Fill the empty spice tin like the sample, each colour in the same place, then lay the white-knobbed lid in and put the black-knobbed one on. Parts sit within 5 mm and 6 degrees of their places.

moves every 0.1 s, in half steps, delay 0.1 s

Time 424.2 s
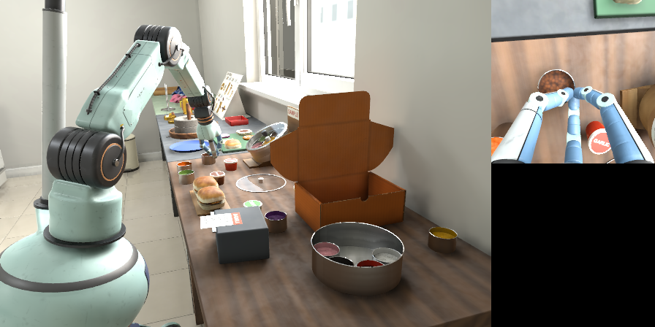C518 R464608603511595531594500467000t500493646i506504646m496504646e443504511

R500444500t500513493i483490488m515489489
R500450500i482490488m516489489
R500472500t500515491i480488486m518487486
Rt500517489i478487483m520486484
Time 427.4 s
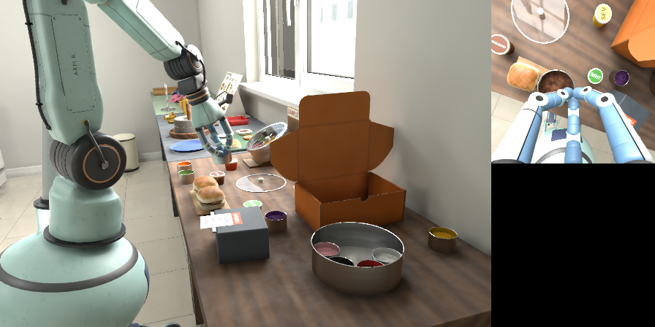C518 R481574492531595510521503402000t500492646i506503646m495504646e414465433

R526500394497530500500t501519488m519484484
R537500400499530501500
R549498405500530500500
R563498414499530499500
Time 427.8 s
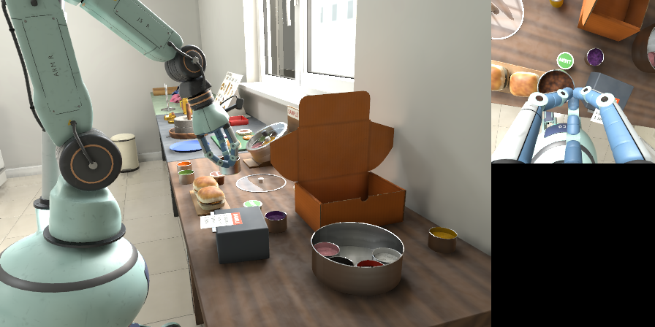C518 R487574469532595503499504400000t500492646i506503646m495503646e403465435

R575498422499530499500
R586500431499530499500
R594500437499528499500
R595498442499528499500
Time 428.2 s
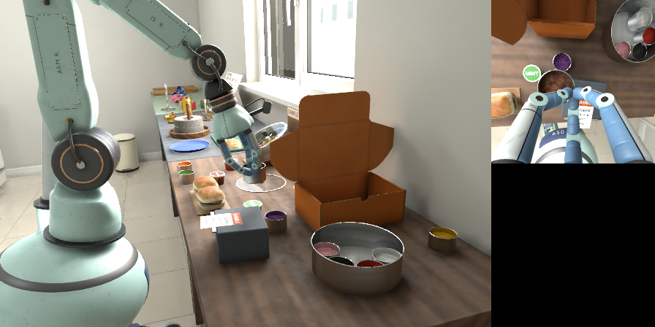C518 R502574452532595497477505403000t500492646i506503646m495503646e411465446

R595498442499528499500
R595500442499528499500
R598500442499530499500t501518488i477486482m518485485
R597500443499528499500
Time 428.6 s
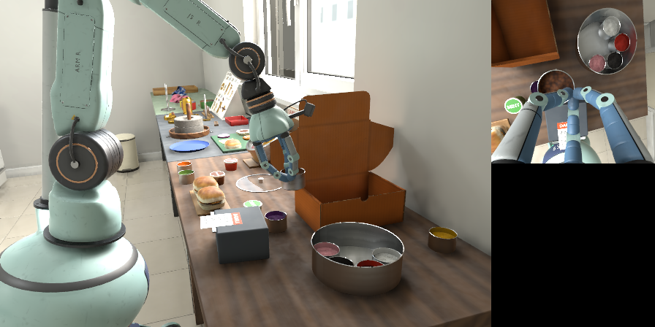C518 R522574439531595490457504410000t500492646i506503646m495503646e430466449

R597500443500528497500
R595506445500528497500
R591518446499526499500
R573546456499520499500
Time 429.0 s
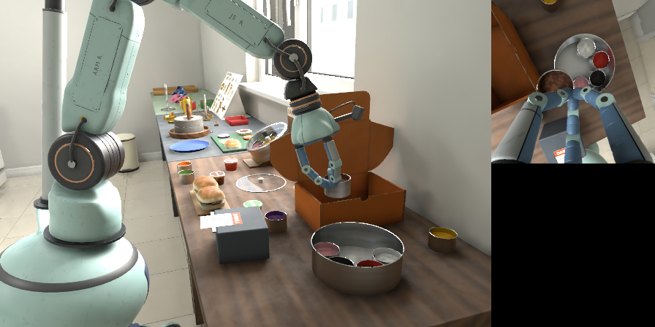C518 R542575427528595484438505421000t500492646i506503646m495503646e450472447

R553568469500514497500
R529566485500508497500
R512550495
R501528501
